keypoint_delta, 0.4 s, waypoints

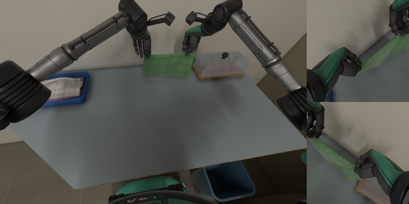R 162 315 529, -7 100 -1, -27 -1 96, 0, tips 17 43 123, 21 56 125, 3 48 125, -13 47 122, -28 50 110. L -20 314 501, 9 100 1, -1 1 -100, 0, tips 15 -43 122, 22 -56 126, 4 -56 125, -12 -49 122, -28 -51 109. Base. Head -9 46. Camera 470, 1 80 60, 100 -2 0

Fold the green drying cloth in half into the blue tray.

R473463498498499500497499500t502519491i499489496m502493496r500500500l500500500 L472463497500500499499500499t502481491i498515494m500506497r500500500l500500500 B500500500 E499500
